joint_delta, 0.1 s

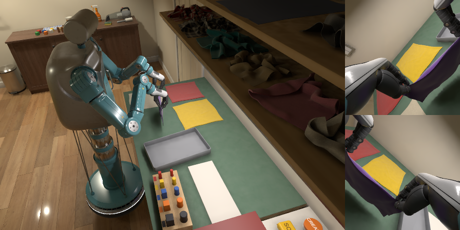R joints 35 20 -52 124 7 -104 57, 424 -85 178, 1 0 -100, 100 -3 1, 0, tips 15 31 123, 21 45 124, 3 44 124. L joints 26 16 -34 122 8 -97 32, 444 109 177, 0 1 -100, -99 15 0, 0, tips 16 -33 124, 21 -46 124, 3 -45 125. Torso joints 368. Base. Camera 263 -1308 1033, 14 79 -60, 97 -22 -6

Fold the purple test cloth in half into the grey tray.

R512441476476453441538500t502523492i498485492m502493496 L517535535478583540434500t503473490i497516492m502507496 B500500500
